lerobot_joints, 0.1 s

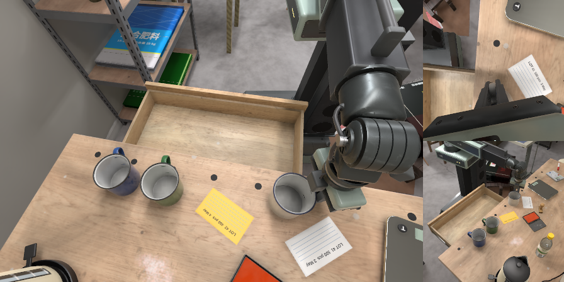R joints -81 190 3 -91 71, 145 697 198, -6 -1 -100, -17 99 0, 14. Torso joints 675. Camera 352 841 710, 8 -48 -87, -100 -6 -7
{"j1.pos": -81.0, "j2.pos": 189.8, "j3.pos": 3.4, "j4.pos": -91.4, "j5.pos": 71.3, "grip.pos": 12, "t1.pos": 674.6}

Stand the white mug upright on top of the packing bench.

{"j1.pos": -81.0, "j2.pos": 191.1, "j3.pos": 3.4, "j4.pos": -91.5, "j5.pos": 71.3, "grip.pos": 41, "t1.pos": 673.0}
